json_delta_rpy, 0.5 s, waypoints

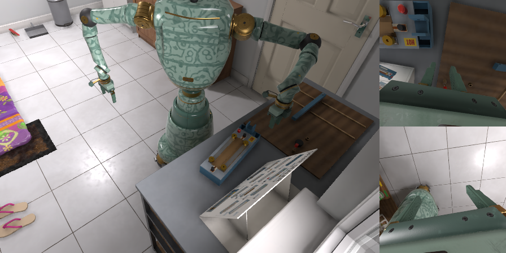R 102 -523 682, 0 0 -100, -56 -83 0, 110. L 369 457 926, 1 0 -100, -74 67 -1, 35. Base. Camera 1270 193 1798, -67 -10 -73, -19 98 3

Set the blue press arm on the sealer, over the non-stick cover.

{"right": {"position": {"x": 0.2, "y": -0.2, "z": -0.2}}, "left": {"position": {"x": -100.0, "y": 81.0, "z": -1.0}, "rotation": {"roll": 0.1, "pitch": 0.5, "yaw": 36.8}}, "base": {"forward": 0.0, "left": 0.1, "turn_left": 0.0}}
